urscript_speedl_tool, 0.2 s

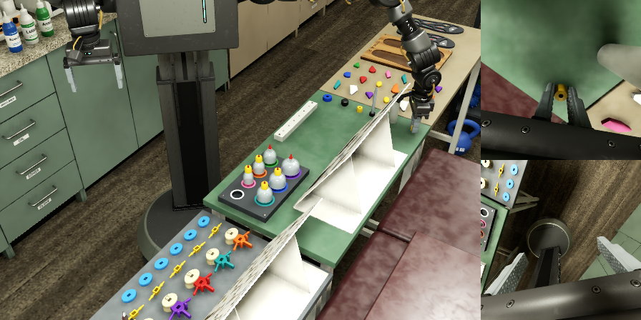R -399 743 1220, 0 100 0, -99 0 -12, 110. L 580 1112 1501, 0 100 1, 8 -1 100, 20. Base. Camera 1125, -2 64 77, 100 2 0

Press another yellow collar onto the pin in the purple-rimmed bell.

speedl(in_tool([0.000, 0.000, 0.000, 0.00, 0.00, 0.00]), a=5) # right
rq_move(0) # right
speedl(in_tool([0.000, 0.000, 0.000, 0.00, 0.00, 0.00]), a=5) # left
rq_move(239) # left
set_base([0.000, 0.000, 0.00])
